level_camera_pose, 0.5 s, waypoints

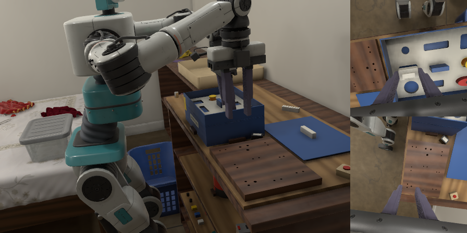R 129 296 790, 0 100 0, 98 0 20, 37. L 147 385 1096, 10 99 2, -22 0 98, 55. Base. Camera 510, -4 35 94, 99 10 0
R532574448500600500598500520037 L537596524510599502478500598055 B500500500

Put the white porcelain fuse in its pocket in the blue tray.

R532574447 L536598524511599502479500598045
